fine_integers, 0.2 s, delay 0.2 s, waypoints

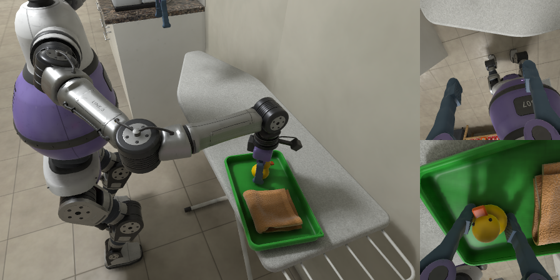R 524 -554 903, 1 0 -100, -64 -77 -1, 46. L 421 100 1132, 0 0 -100, 0 -100 0, 100. Camera 176 -1045 1563, 26 69 -68, 93 -36 0
52378,-55391,90344,-29496,10694,-76,4588,42077,10011,113194,-31415,-7,-1,10000

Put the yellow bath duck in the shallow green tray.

52395,-55415,90384,-29496,10695,-78,6796,42042,10017,113203,-31413,-10,1,10000
